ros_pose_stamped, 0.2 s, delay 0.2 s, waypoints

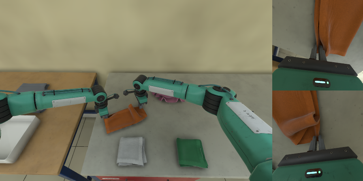R 634 -29 815, -4 -1 -100, 94 34 -4, 8. L 548 189 815, -5 -2 -100, -94 -33 5, 8. Base. Head 0 46. Camera 136 1 1483, 69 0 -72, 0 -100 0
right_pose: {position: {x: 0.6342, y: -0.0290, z: 0.8154}, orientation: {x: -0.575, y: -0.818, z: 0.018, w: 0.013}}
right_gripper: {position: 0.0078}
left_pose: {position: {x: 0.5484, y: 0.1890, z: 0.8148}, orientation: {x: 0.815, y: -0.579, z: -0.013, w: 0.024}}
left_gripper: {position: 0.0079}
base: {forward: 0.0000, left: 0.0000, turn_left: 0.000}
head: {pan: -0.002, tilt: 0.799}

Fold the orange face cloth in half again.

right_pose: {position: {x: 0.6322, y: -0.0310, z: 0.8134}, orientation: {x: -0.577, y: -0.816, z: 0.023, w: 0.013}}
right_gripper: {position: 0.0028}
left_pose: {position: {x: 0.5449, y: 0.1895, z: 0.8125}, orientation: {x: 0.813, y: -0.582, z: -0.014, w: 0.021}}
left_gripper: {position: 0.0084}
base: {forward: -0.0009, left: 0.0000, turn_left: 0.000}
